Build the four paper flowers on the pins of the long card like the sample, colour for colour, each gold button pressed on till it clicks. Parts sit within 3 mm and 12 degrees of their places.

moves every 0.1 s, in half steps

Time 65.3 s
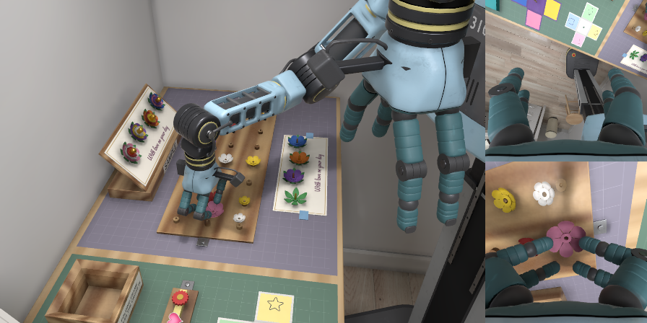C538 R475671424500600500464500407029t519478609i519523610m481516607r481484607e536617474 L534568334500600500479500598112t519566631i519434631m481434631r481566631e586534282

R615494545500484500500
R624496547499482498500
R625500549499482498500
R626500546501484497500
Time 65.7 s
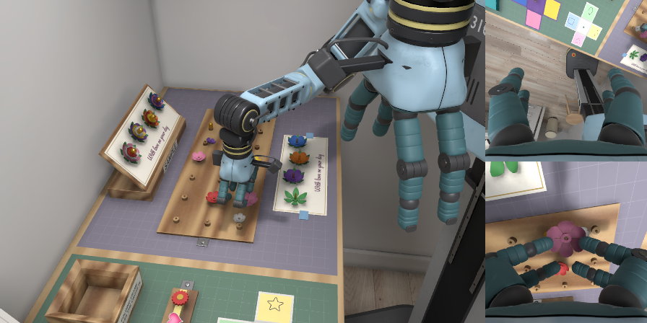C538 R496670432499600500473499404029t519478609i519523610m481515606r481484607e549619488 L534568335500600500479500598112t519566631i519434631m481434631r481566631e586534282

R626504546501484497500
R623506545501484497500
R605510538499486498500
R580512529499488498500
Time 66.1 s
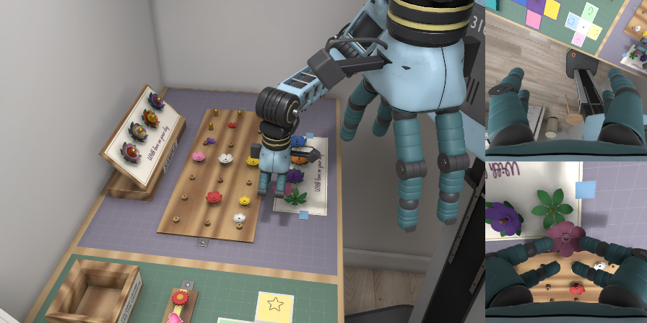C538 R513670439499600500481500402029t519478609i519523610m481515606r481484607e561615501 L534568335500600500479500598112t519566631i519434631m481434631r481566631e586534282

R549510518
hold
hold
hold
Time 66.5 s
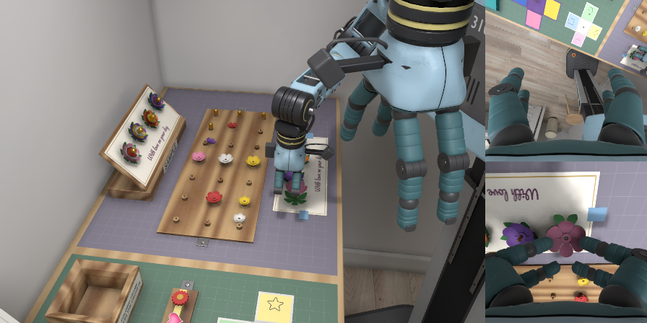C538 R521672442500600500485500401029t519478609i519523610m481515606r481484607e565613504 L534568335500600500479500598112t519566631i519434631m481434631r481566631e586534283

hold
hold
R501506502
R500512500502498499500
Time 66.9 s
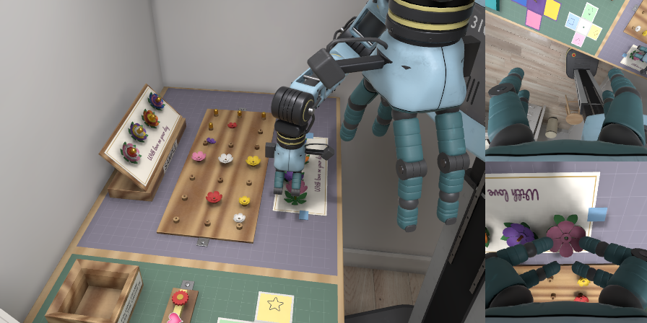C538 R521672442500600500485500401029t519478609i519523610m481515606r481484607e565613504 L534568335500600500479500598112t519566631i519434631m481434631r481566631e586534282

R500516500
R500514500
R503512501
R503512501
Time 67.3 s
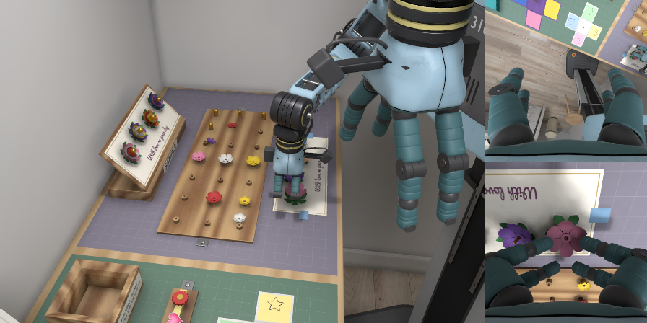C538 R521674442500600501485501401029t519478609i519523610m481515606r481484607e565614503 L534568335500600500479500598112t519566631i519434631m481434631r481566631e586534283

R503514501
R503514501
R503514501
R502512499t500503499i500495498
